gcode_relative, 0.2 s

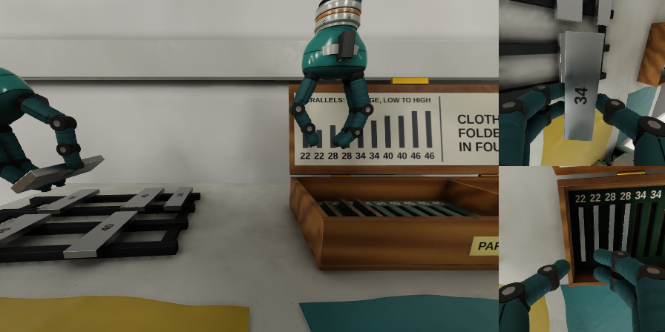R 523 -122 162, 0 1 -100, 0 -100 -1, 26, tips 0 -22 145, 12 21 147, -12 21 147. L 477 263 121, 3 -58 -81, 4 -81 58, 27, tips 0 21 145, 12 -23 147, -12 -23 147. Base. Head 0 12. Camera 198 0 185, 98 0 -21, 0 -100 0

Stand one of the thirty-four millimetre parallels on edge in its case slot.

T1 G91 G1 X-3.0 Y27.8 Z11.4 A0.0 B0.0 C0.0 S26.0
T2 G91 G1 X2.1 Y-28.7 Z3.6 A-7.7 B-0.5 C-0.5 S12.7
